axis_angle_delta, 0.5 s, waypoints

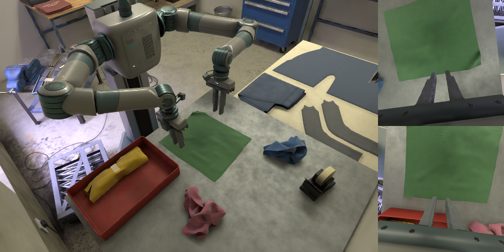R 603 -200 84, 9 7 -99, 99 5 9, 26. L 592 69 81, 11 -17 -98, -99 -3 -11, 26. Base. Camera 1126 -593 887, -51 45 -73, 70 71 -5

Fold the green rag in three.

right position: 13.2 1.9 -2.0; rotation: -0.64 0.74 0.19 6.5; gripper: 2.9
left position: 12.5 -0.4 -1.9; rotation: 0.80 0.55 0.26 12.3
base: 0.0 0.0 0.0
